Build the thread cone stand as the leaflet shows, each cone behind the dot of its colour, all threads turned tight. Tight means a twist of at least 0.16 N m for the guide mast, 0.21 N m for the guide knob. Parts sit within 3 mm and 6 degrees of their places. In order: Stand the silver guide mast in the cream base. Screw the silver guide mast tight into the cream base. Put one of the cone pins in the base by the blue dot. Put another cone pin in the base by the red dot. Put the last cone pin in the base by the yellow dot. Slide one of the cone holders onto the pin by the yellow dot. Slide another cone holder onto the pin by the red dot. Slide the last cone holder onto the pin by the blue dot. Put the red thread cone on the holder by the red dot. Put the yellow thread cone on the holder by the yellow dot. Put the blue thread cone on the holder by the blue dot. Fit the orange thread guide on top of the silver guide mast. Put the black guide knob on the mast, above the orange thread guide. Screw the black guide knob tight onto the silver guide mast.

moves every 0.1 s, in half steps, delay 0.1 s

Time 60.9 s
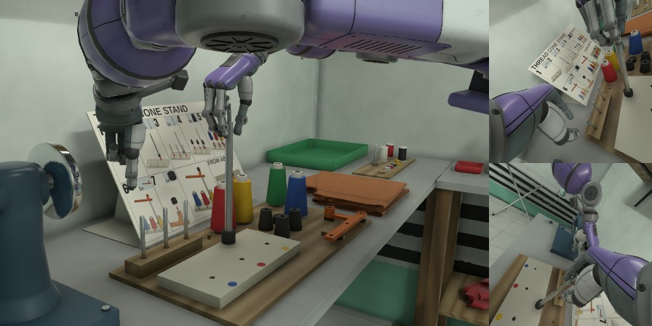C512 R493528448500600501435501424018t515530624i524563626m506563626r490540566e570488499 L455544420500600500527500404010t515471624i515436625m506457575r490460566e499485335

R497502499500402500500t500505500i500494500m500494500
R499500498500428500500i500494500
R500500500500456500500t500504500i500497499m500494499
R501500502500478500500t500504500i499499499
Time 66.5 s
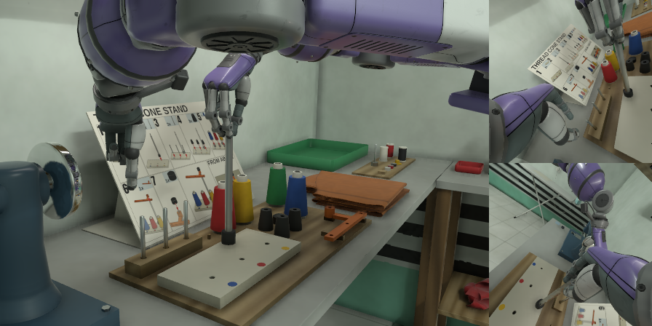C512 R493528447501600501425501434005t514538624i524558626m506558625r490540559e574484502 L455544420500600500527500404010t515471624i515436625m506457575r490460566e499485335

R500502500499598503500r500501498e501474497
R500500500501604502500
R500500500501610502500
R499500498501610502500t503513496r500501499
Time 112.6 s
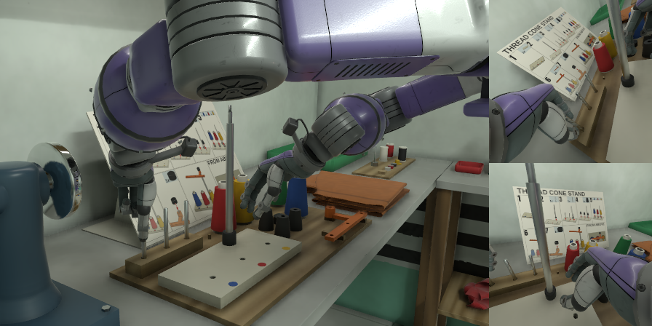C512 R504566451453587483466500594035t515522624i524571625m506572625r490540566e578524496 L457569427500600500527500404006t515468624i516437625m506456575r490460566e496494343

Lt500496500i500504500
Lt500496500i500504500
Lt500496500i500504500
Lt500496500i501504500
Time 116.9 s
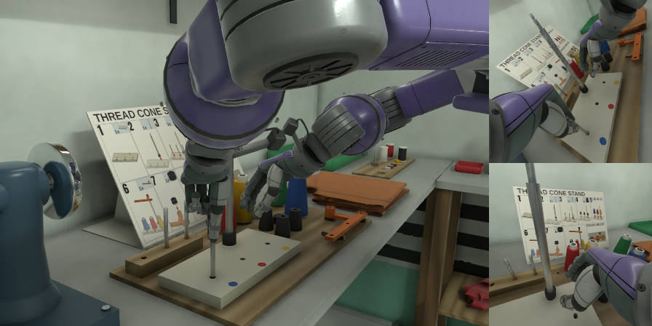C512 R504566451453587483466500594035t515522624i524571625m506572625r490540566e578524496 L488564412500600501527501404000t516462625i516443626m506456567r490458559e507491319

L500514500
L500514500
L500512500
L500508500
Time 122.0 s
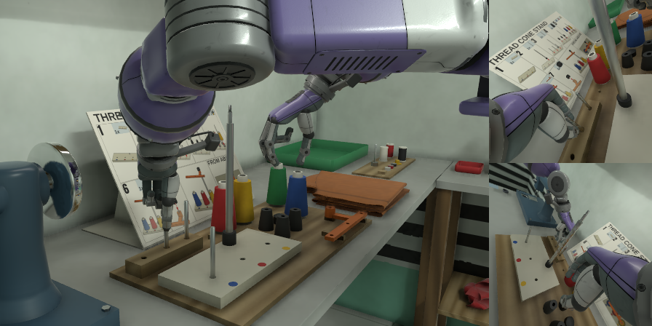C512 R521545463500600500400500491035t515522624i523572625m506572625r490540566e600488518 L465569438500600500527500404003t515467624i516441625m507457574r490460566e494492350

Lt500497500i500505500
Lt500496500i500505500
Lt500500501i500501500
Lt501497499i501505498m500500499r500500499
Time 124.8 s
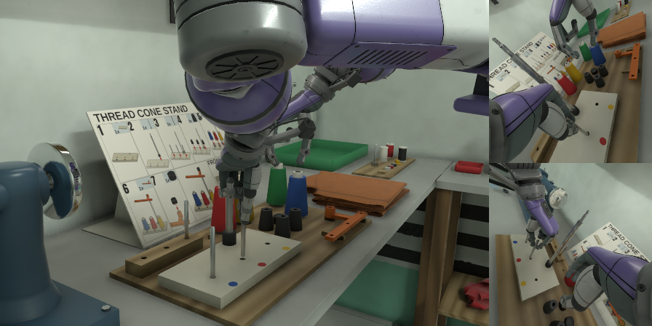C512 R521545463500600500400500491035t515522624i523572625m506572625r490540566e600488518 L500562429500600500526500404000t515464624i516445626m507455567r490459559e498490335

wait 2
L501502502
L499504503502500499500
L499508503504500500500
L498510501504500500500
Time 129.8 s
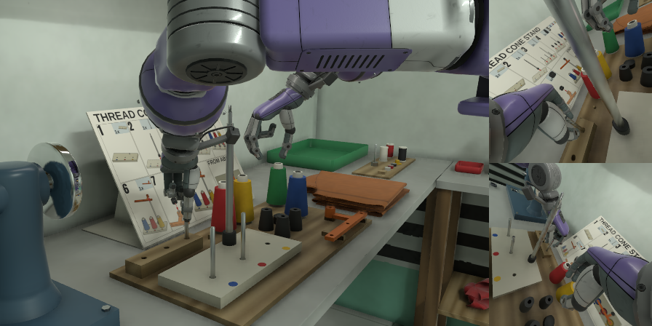C512 R514545479500600500400500491035t515522624i523572625m506572625r490540566e603488519 L472568450500600500526500403010t515471625i515435626m506457574r490460566e493492359

hold
hold
Lt500497500i500504500
Lt500495500i501507500
Lt500495500i501507500
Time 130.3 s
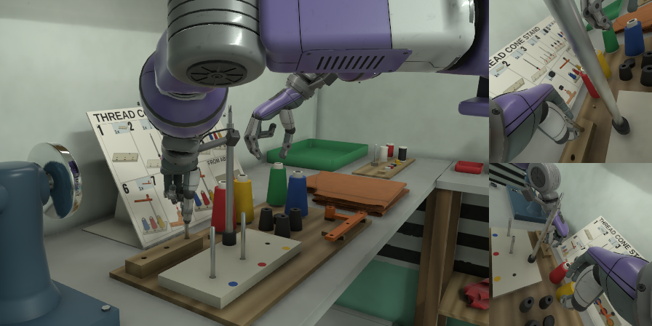C512 R514545479500600500400500491035t515522624i524572625m506572625r490540566e603488519 L472569450500600500526500403008t515469625i515437626m506457574r490460566e493492359

Lt500495500i501507500
Lt500495500i501507500
Lt500495500i501507499
Lt500498499i500505498
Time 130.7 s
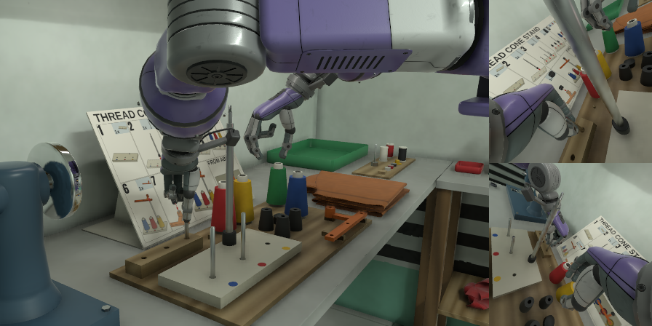C512 R514545479500600500400500491035t515522624i523572625m506572625r490540566e603488519 L472569450500600500526500403000t515464625i516444627m506457574r490460566e493492359

Lt501494497i501507497m500500498r500500498
Lt501493497m500500497r500500497
Lt501492498i501507498m500500497r500500497
L501498502m500500497r500500497
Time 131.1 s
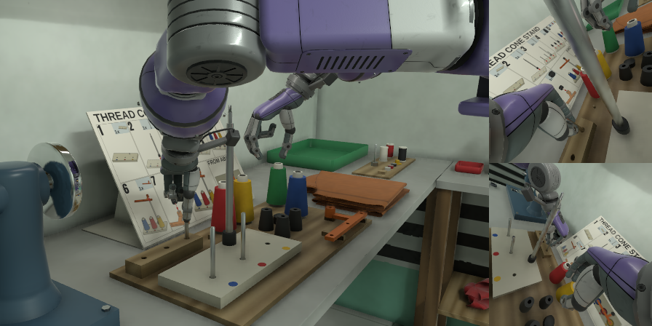C512 R514545479500600500400500491035t515522624i523572625m506572625r490540566e603488519 L472569450500600500526500404000t515464624i516445626m506457572r490460564e493492359

L501492502e500490500
L500484500m500500497r500500497e500484500
L500470500
L500458500
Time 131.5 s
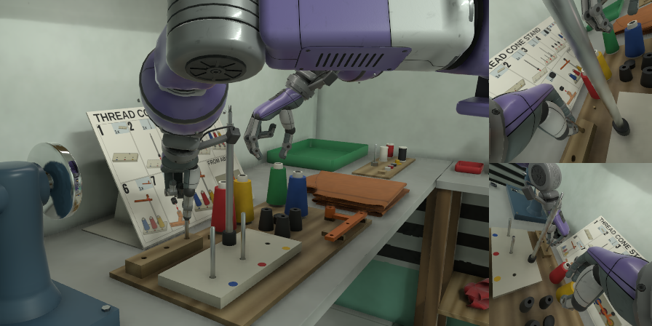C512 R514545479500600500400500491035t515522624i524572625m506572625r490540566e603488519 L473567450500600500526500403000t515464625i516445626m506457568r490460560e493489359

L502446499m500499498r500499499
L502436499
L504424500
L507414501e505456488
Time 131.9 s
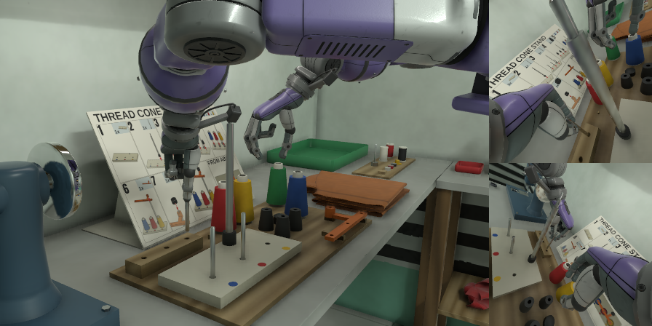C512 R514545479500600500400500491035t515522624i523572625m506572625r490540566e603488519 L473555450500600500526500404000t515464624i516445626m506456566r490459559e493484356

L509402500
L511398499
L516406501
L521412507
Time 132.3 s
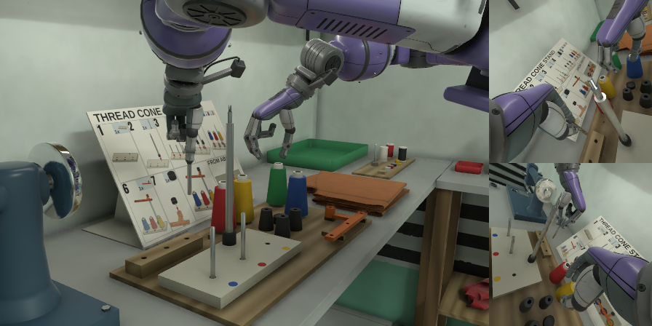C512 R514545479500600500400500491035t515522624i523572625m506572625r490540566e603488519 L475536450500600500526500404000t515464624i516445626m506455566r490459559e495475354

L537428522e508460512
L555440535e508458525
L567456541e508462534
L571468537e508468530
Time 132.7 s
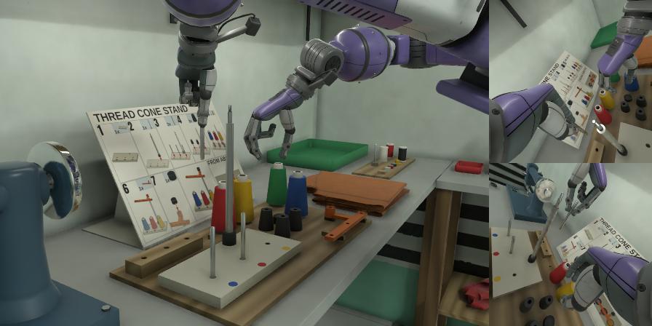C512 R514545479500600500400500491035t515522624i523572625m506572625r490540566e603488519 L484522455500600500526500403000t515464624i516445626m506455566r490459559e496468358

L571490514
L569510491
L566530466
L564544453
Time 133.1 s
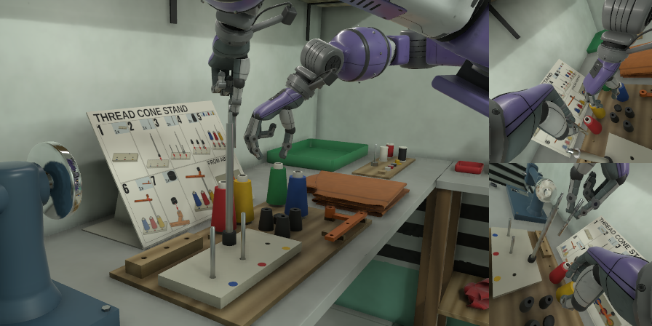C512 R514545479500600500400500491035t515522624i523572625m506572625r490540566e603488519 L498521456500600500526500404000t515464624i516445626m506455566r490459559e497465357

L554556456e499514470
L543568466e496520482
L530584479e491534500
L518594491e486544509
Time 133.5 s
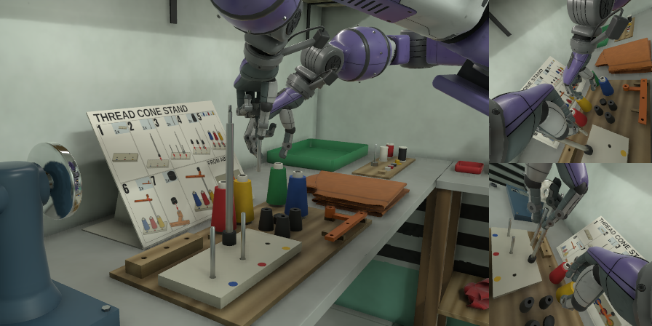C512 R514545479500600500400500491035t515522624i523572625m506572625r490540566e603488519 L508533448500600500526500404000t515464624i516445626m506455566r490459559e496470353

L512600497e486550516
L509596500
L509588500
L506578499
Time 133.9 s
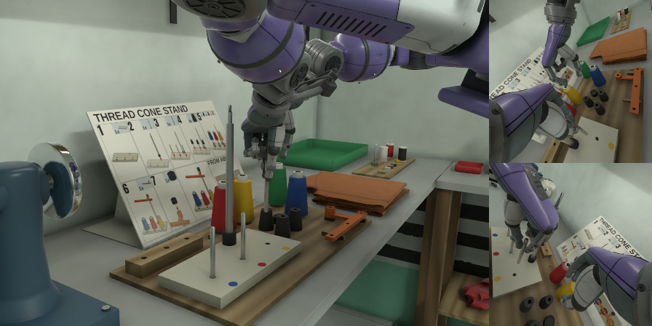C512 R514545479500600500400500491035t515522624i523572625m506572625r490540566e603488519 L511553448500600500526500403000t515464624i516445626m506455566r490459559e493481357

L502550499
L502528499
hold
hold
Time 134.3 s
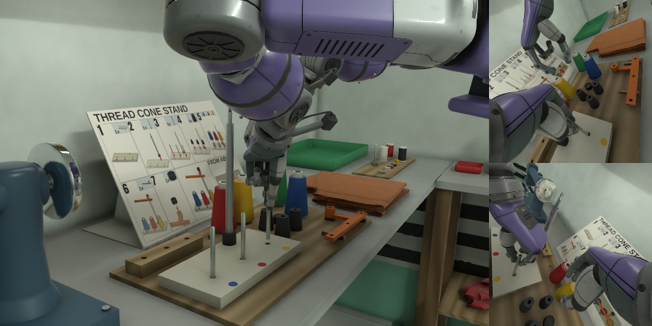C512 R514545479500600500400500491035t515522624i523572625m506572625r490540566e603488519 L512562447500600500526500403000t515464624i516445626m506455566r490459559e493486358

hold
hold
L500500500
hold
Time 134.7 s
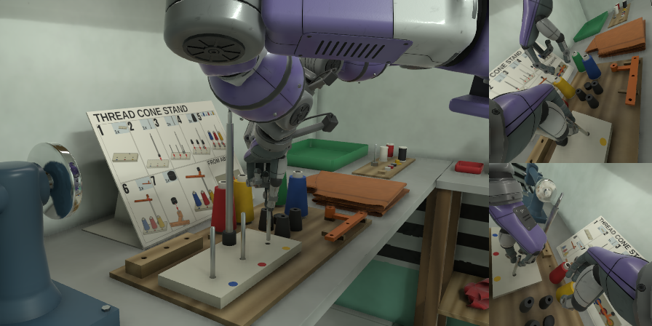C512 R514545479500600500400500491035t515522624i524572625m506572625r490540566e603488519 L512562447500600500526500403000t515464624i516445626m506455566r490459559e493486358

hold
L498502501503500501500
L498504501
L500508500503500501500
L500510500504500500500
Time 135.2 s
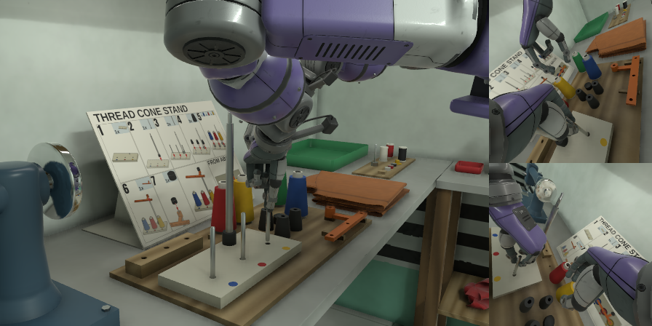C512 R514545479500600500400500491035t515522624i523572625m506572625r490540566e603488519 L511563448500600501526501403000t515464624i516445626m506455566r490459559e493487357

L500514500
L499514498
L500516500
L500516500e501504506
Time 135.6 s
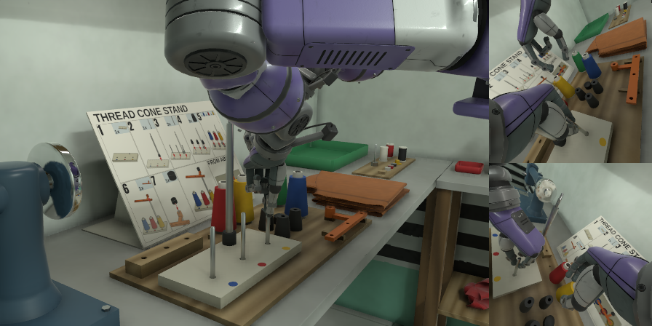C512 R514545479500600500400500491035t515522624i523572625m506572625r490540566e603488519 L511566447500600503526503404000t515464624i516445626m506455566r490459559e493490357

L500514500
L498508501
hold
L500500500
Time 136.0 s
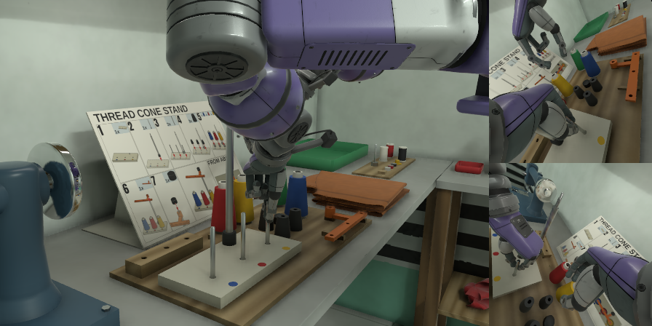C512 R514545479500600500400500491035t515522624i523572625m506572625r490540566e603488519 L511568448500600503526503404000t515464624i516445626m506455566r490459559e493490357

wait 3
Lt500497499i500504499
Lt500499500i500501500
Lt500501500i500499500
Lt500502500i500499500
Lt500502500i500498500
Lt500503500i499497500
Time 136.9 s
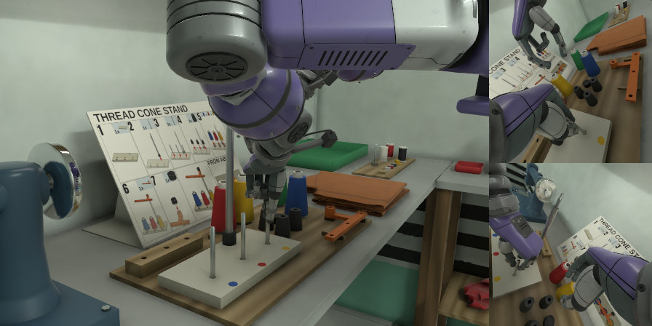C512 R514545479500600500400500491035t515522624i523572625m506572625r490540566e603488519 L511568447500600503526503404001t515466625i516444626m506456566r490459559e493491357

Lt500507500i499491499m500500502r500501503
Lt500504500i499492499r500501505
Li499495500m500500502r500501505
Li500499500m500500502r500500504
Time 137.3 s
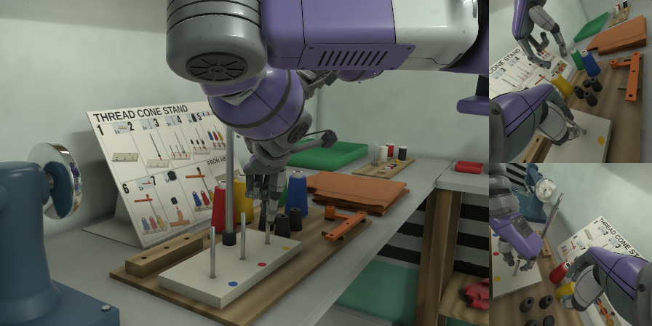C512 R514545479500600500400500491035t515522624i523572625m506572625r490540566e603488519 L511568447500600503526503404010t515471625i515436625m506455568r490460563e493491357

Lm500500502
Lm500500502
R503508496t501502500m500498499 L500492500m500500502
R506524490t501508499i500496500m500496499r500500499 L500480500m500500502
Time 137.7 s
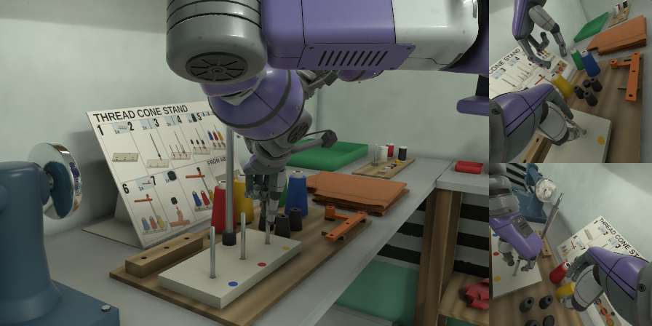C512 R514545479500600500400500491035t515522624i523572625m506572625r490540566e603488519 L511568447500600503526503404010t515471625i515436626m506456570r490460566e493490357

R512548483t500503500i500499500m500498500r500499500 L499458494m500500502
R518576473t500498500m500501500r500500501 L495436480m500500502
R523594464t500496501r500500501 L491424458m500500502
R524600462m500501500e493554495 L485420432497500499500e523446415
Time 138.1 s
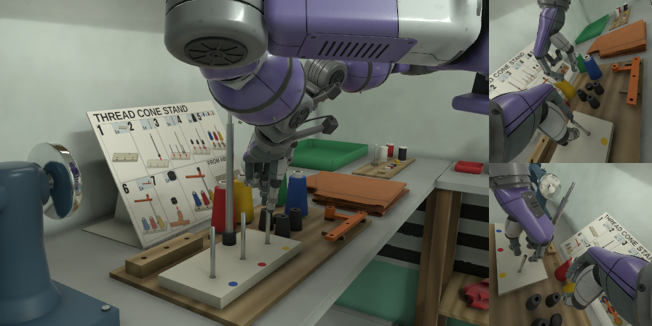C512 R517557475500600500400500491031t515524624i524570625m506570625r490540566e603496518 L511558445499600503526503404010t515471625i515436626m506456573r490460566e494483350

R520582468 L473428417m500501501e534454397
R515556477 L460438417
R509530487 L438452428
R503512496 L411470441497500499500
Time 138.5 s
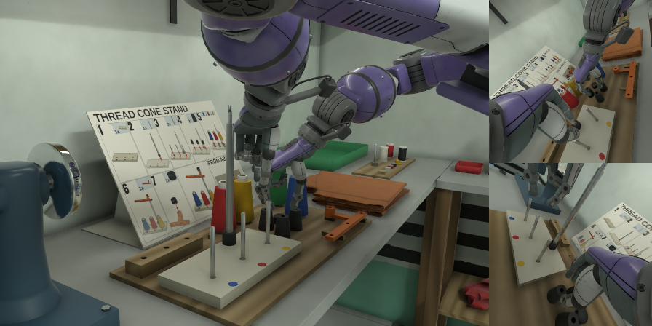C512 R520571469500600500400500491033t515523624i524570625m506571625r490540566e602504517 L504544429500600503526503404010t515471625i515436626m506457574r490460566e502478330

L391482451e521522456
L380488454e514518473
R500500500 L387496455496500502500
L394508456
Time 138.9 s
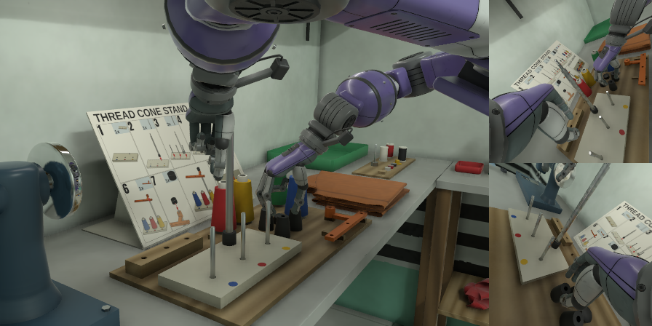C512 R521572469500600500400500491033t515523624i524570625m506571625r490540566e602504517 L482540419500600502526501404010t515471625i515436626m506457574r490460566e505481323

R500500500 L420522463498500501500
L446530471
L472524485
L490512494
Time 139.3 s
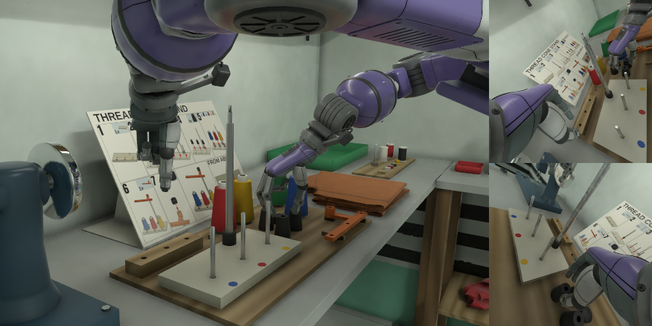C512 R521572469500600500400500491033t515523624i524570625m506571625r490540566e602504517 L468544412500600501526500404010t515471625i515436626m506457574r490460566e505483322

hold
L500500500
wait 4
Lt500501500i500498500m500500501
Lt500510501i500487502m499499511
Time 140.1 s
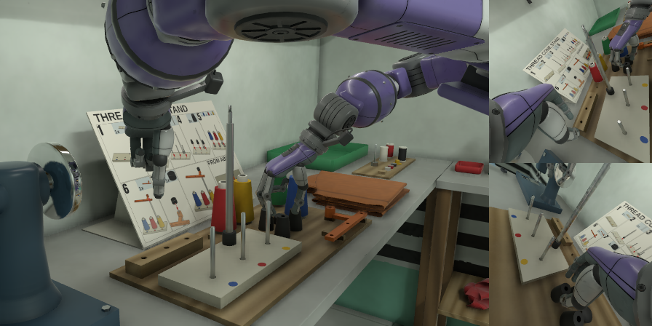C512 R521572469500600500400500491033t515523624i524570625m506571625r490540566e602504517 L467545411500600500526501404010t515471625i515436625m506457574r490460566e505483323

Lt500524502i502474502m498488533
Lt500534499i505467499m497459546
Lt501530497i507474497m500446537
Li506484497m502453515
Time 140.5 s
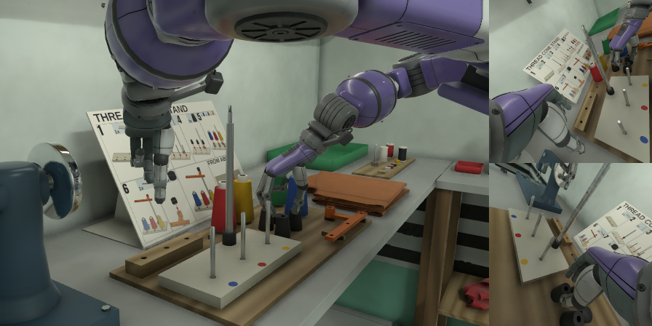C512 R521572469500600500400500491033t515523624i524570625m506571625r490540566e602504517 L467545411500600500526501404079t515504625i520400626m504420624r490460566e505483323

Lm503474501
Lm501489499
hold
Lt500498501i500504501m500504500
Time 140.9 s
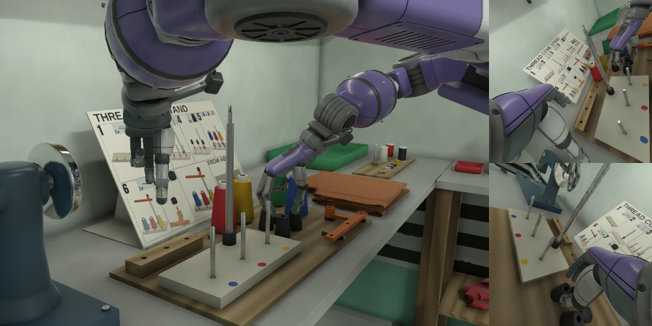C512 R521572469500600500400500491033t515523624i524570625m506571625r490540566e602504517 L467545411500600500526501404096t515512623i523395625m506394625r490460566e505483323

R500504500 Lt500492501i500509501m500511500
R500510500 Lt500488501i500510500m500512500
R500518500 Lt500487501i501507499m500512500
R501524502 Li501508499m500512500
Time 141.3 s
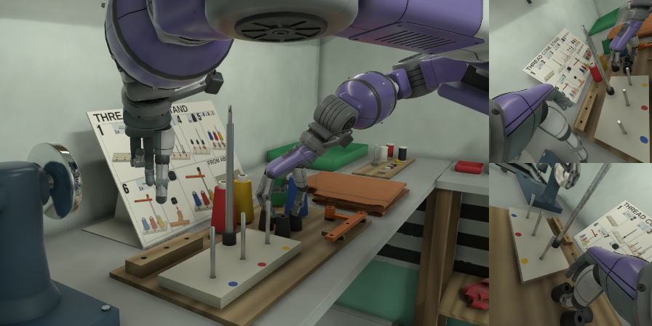C512 R521574469500600500400500491033t515523624i524570625m506571625r490540566e602505517 L467545411500600500526501404078t515500626i523407626m506407625r490460566e505483323

R500520500 Li500511500m500512500
R498512501 Lt499497498i500512500m500512500
R500506500 Lt499493499i500512500m500512500
Lt500491500i500506500m500505500
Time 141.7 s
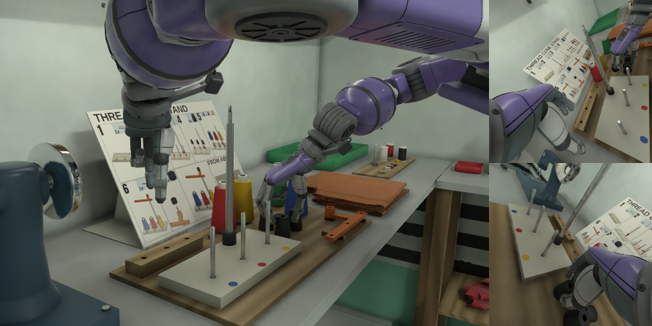C512 R520577469500600500400500491033t515523624i524570625m506571625r490540566e601507516 L467545411500600500526501404055t515493625i524422626m506423625r490460566e505483323

Lt500489500i500505500m500505500
Rt500504500i500497500m500497500 Lt500489500i500504500
Rt500506500i500496500m500496500 Lt500498500m500503500
Ri500496500m500496500 Lt500496499i500505499m500504499r500500497
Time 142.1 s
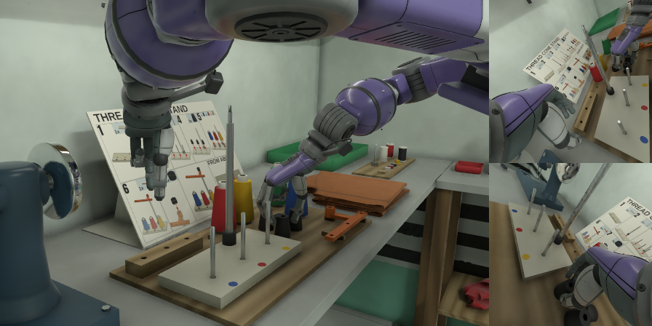C512 R521577469500600500400500491027t515526625i524568625m506568625r490540566e602507516 L467545411500600500526501404039t515481625i524427626m506428625r490460566e505483323

Rt500505500i500496500m500496500 Lt500500499i500501500m501500500r500500501
Rt500504500i500496500m500496500 Lt500495500i500501500m500501500r500500501
Rt500499500i500495500m500496500 Lt500498500i500498500m500498500
Rt500503499i500499500m500499500
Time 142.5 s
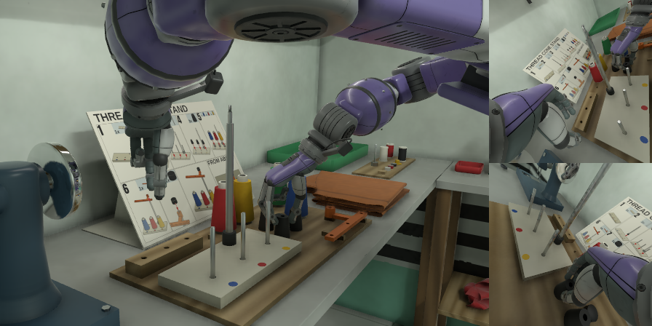C512 R521577469500600500400500491021t515528625i524564626m506564625r490540566e602507516 L467545411500600500526501404034t515478624i524429625m506429625r490460566e505483323

Rt500509498i500499499m500499499r500500497
hold
R500496500i499497499m500497499r500500497
R499488498i499495499m500495498r500500497
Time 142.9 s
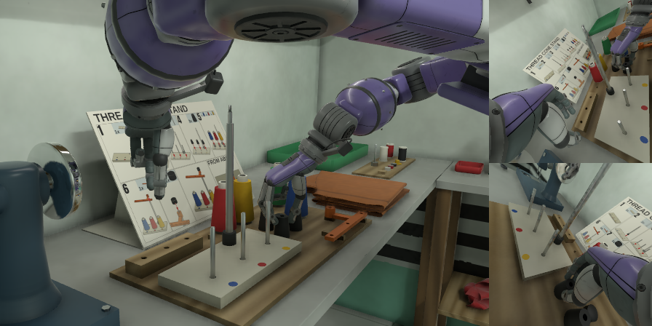C512 R521577469500600500400500491020t515531624i524565625m506566625r490540563e602507516 L467545411500600500526501404035t515478624i524428625m506428625r490460566e505483323

R497472495r500500497
R495456489t501507498m500496499r500500497
R489436478e482464500
R487420469i499497499r500501498e474454497
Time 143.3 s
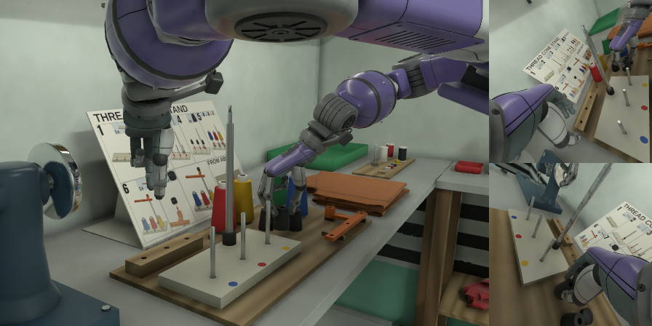C512 R520569467500600500400500491019t515530624i524564625m506565625r490540560e600503517 L467545411500600500526501404035t515478624i524428625m506428625r490460566e505483323

R483410460e465452492
R482414453e461458488
R476428443i500496499r500501499e447464479
R474446437e443470474 L500498500
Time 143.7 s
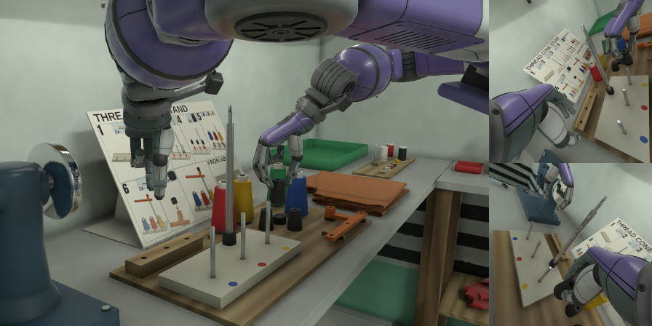C512 R516552457500600500400500491019t516530624i523565625m506565625r490541558e592494514 L467545411500600500526501404035t515478624i524428625m506428625r490460566e505483323

R475472439
R479490452
R488502470
R496506487
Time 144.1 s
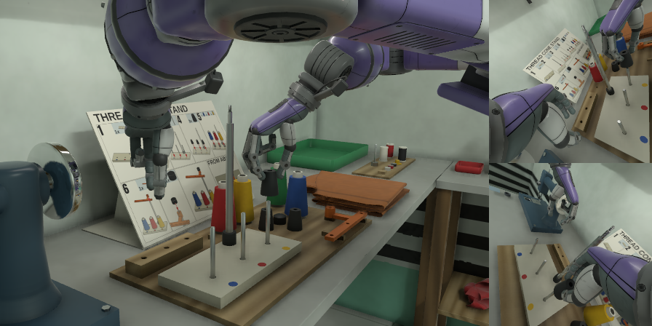C512 R512548447500600500400500491019t516530624i524565625m506565625r490542558e583492509 L467545411500600500526501404035t515478624i524428625m506428625r490460566e505483323

hold
hold
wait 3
R500504500
R500506500501500502500
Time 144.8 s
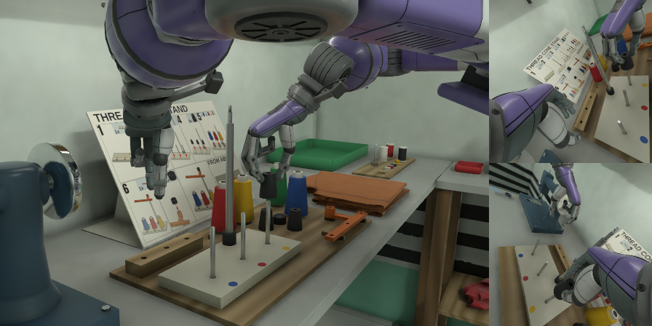C512 R512549447500600500400500491019t516530624i524565625m506565625r490542558e582493509 L467545411500600500526501404035t515478624i524428625m506428625r490460566e505483322

R503510501
R503516501504500503500
R500524500
R500532500
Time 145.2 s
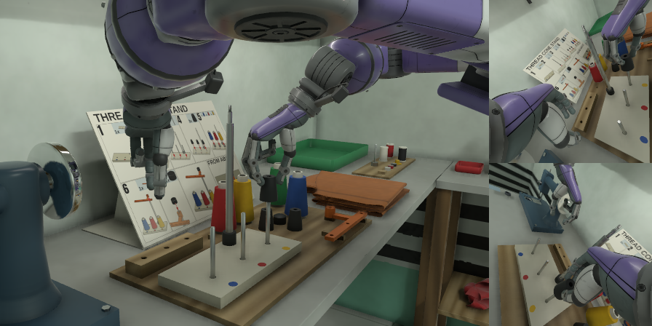C512 R512551447499600502400499491019t516530624i524565625m506565625r490542558e582495509 L467545411500600500526501404035t515478624i524428625m506428625r490460566e505483322

R500546500
R502558499e500532496
R502566499e499534494
R500566500
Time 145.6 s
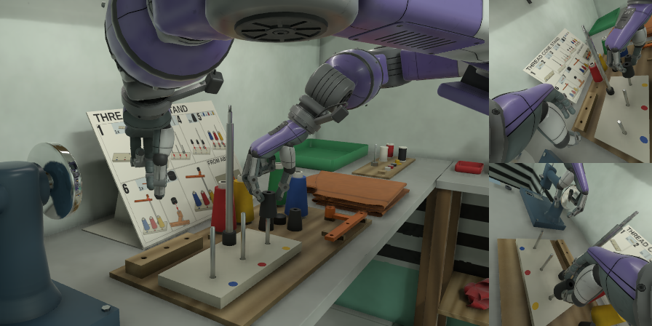C512 R512561447499600502400499491019t516530624i524565625m506565625r490542558e582501508 L467545411500600501526501404035t515478624i524428625m506428625r490460566e505483323

R500556500
R500540500
R500524500
R500512500
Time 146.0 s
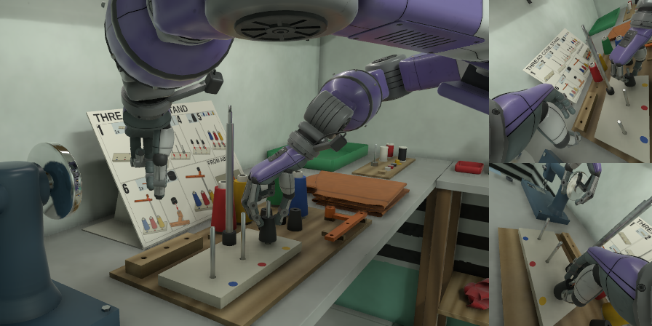C512 R512572447499600502400499491019t516530624i524565625m506565625r490542558e583507507 L467545411500600500526501404035t515478624i524428625m506428625r490460566e505483323

hold
hold
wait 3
Rt500503499i500498499m500498499
Rt500499500i500499500m500499500
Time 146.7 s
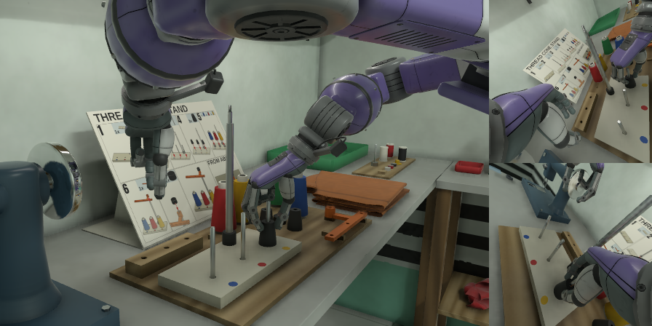C512 R512572447499600502400499491020t516530624i524565625m506565625r490542558e583507507 L467545411500600500526501404035t515478624i524428625m506428625r490460566e505483323

Ri500501500m500501500
Rt500499500i500502500m500502500
Rt500498500i500503500m500503500
Rt500497500i500503500m500503500
Rt500495500i500504500m500504500r500499503
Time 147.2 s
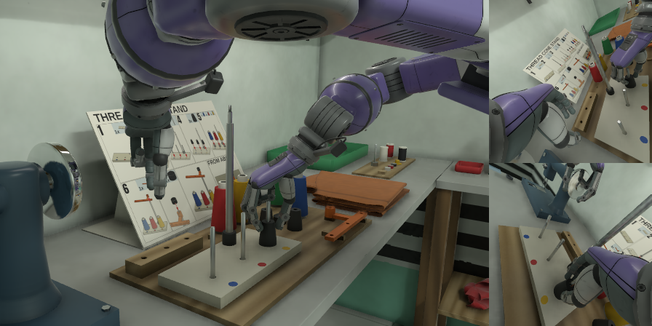C512 R512572447499600502400499491024t515528624i524567625m506567625r490542558e583507507 L467545411500600500526501404035t515478624i524428625m506428625r490460566e505483323

R500500500r500499505
Rr500499506
Rr500499505
R500492500
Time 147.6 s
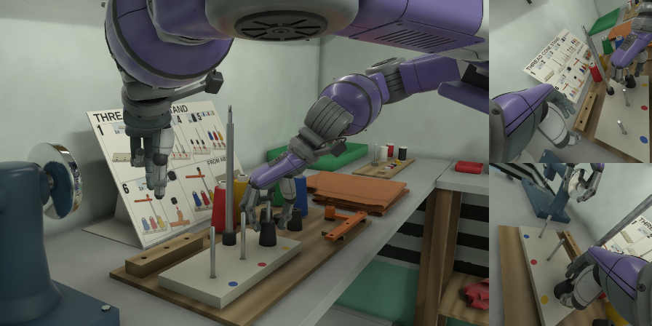C512 R512572447499600502400499491032t515523624i524571625m506571625r490541563e583507507 L467545411500600500526501404035t515478624i524428625m506428625r490460566e505483323

R500480500
R499460503r500500501
R500438504500498500500e501456511
R501426520500490500500e513442518
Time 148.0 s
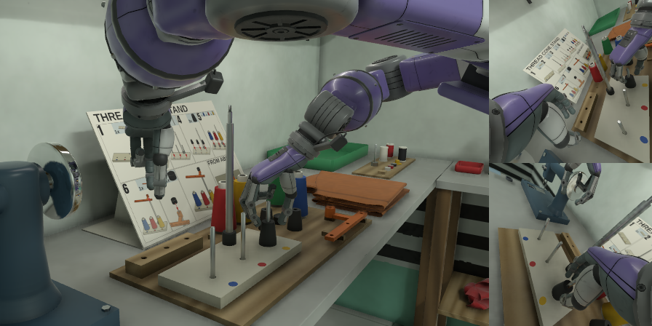C512 R512567447499600502400499491033t515523624i524571625m506571625r490540566e583503508 L467545411500600500526501404035t515478624i524428625m506428625r490460566e505483323

R499430543499480498500e534438528
R506454566499468498500
R517486581499458498500
R532522584499452498500
